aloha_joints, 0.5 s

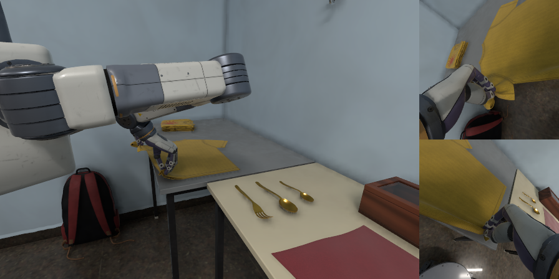R joints 95 21 -111 130 -120 97 -39, 395 -69 819, -7 4 -100, 87 -49 -8, 0, tips 15 40 125, 22 51 126, 4 50 125, -12 47 122, -28 49 109. L joints 34 45 -39 129 29 -100 49, 481 219 831, -3 12 -99, -100 -2 3, 0, tips 14 -39 124, 22 -48 125, 5 -51 126, -13 -47 122, -27 -49 109. Torso joints 599. Camera -11 -629 1142, 72 62 -31, 65 -76 0
[0.602, 0.786, -0.685, 2.251, 0.504, -1.746, 0.859, 0.00, 0.014, -0.039, 0.124, 0.022, -0.048, 0.125, 0.005, -0.051, 0.126, -0.013, -0.047, 0.122, -0.027, -0.049, 0.109, 1.667, 0.370, -1.942, 2.274, -2.087, 1.696, -0.675, 0.00, 0.015, 0.040, 0.125, 0.022, 0.051, 0.126, 0.004, 0.050, 0.125, -0.012, 0.047, 0.122, -0.028, 0.049, 0.109, 0.599]

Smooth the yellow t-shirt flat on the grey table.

[0.812, 0.660, -0.824, 2.152, 0.483, -1.962, 0.709, 0.00, 0.019, -0.070, 0.110, 0.019, -0.031, 0.117, 0.005, -0.041, 0.121, -0.013, -0.047, 0.122, -0.027, -0.049, 0.109, 1.671, 0.473, -1.884, 2.237, -1.982, 1.588, -0.819, 0.00, 0.019, 0.072, 0.110, 0.019, 0.032, 0.117, 0.005, 0.042, 0.121, -0.012, 0.048, 0.122, -0.028, 0.049, 0.109, 0.599]
